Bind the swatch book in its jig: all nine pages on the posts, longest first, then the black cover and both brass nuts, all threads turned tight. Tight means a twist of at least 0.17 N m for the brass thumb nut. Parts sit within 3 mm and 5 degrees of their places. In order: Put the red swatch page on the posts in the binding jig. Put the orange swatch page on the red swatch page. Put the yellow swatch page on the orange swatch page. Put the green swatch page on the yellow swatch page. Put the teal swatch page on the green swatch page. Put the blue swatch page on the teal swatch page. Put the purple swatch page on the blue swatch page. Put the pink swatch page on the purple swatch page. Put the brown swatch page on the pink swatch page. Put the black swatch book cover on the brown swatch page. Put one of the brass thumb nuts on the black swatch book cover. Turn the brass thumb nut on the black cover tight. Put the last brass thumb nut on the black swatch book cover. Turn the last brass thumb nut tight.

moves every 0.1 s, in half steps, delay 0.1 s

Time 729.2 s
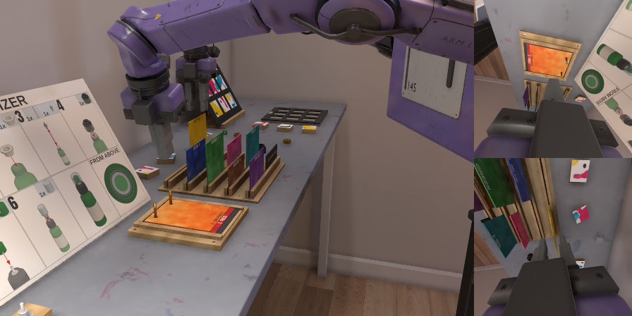C518 R472560543500600499406500533026e552499570 L465558445510596528406500534000e531492389

R502552499
R502554499
R500540500
hold
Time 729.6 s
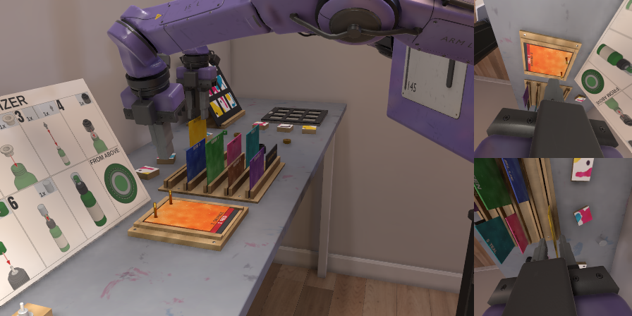C518 R472567543500600499406500533026e551501570 L465558445510596528406500534000e531492389

hold
R502500499500500500474
hold
hold
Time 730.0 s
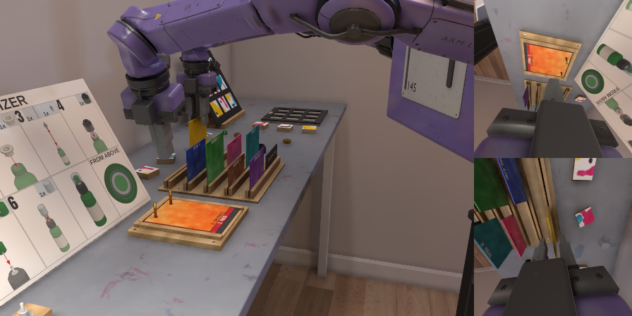C518 R472569543500600499406500533002e551501570 L465558445510596528406500534000e531492389

R500500500
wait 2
R500474500501500502500
R503446497502500504500
R510410487505500513500e528488514
